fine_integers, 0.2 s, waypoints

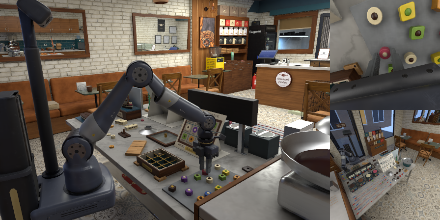R 556 -139 35, 0 0 -100, 21 -98 0, 27. Base. Camera 19 -913 561, 40 88 -26, 91 -42 -3
55643,-13871,3522,-31206,-3358,-57,2750,0,0,0

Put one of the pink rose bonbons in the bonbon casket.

55634,-13865,3492,-31204,-3357,-51,2447,12,-22,1
